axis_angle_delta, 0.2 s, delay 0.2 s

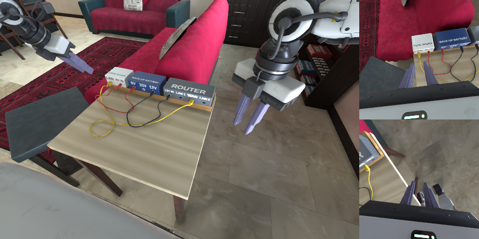R 460 -41 158, 0 0 -100, -59 -81 0, 29. L 516 583 171, 51 2 -86, 4 -100 0, 30. Base. Camera 143 29 482, 62 24 -75, 37 -93 0

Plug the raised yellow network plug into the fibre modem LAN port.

done
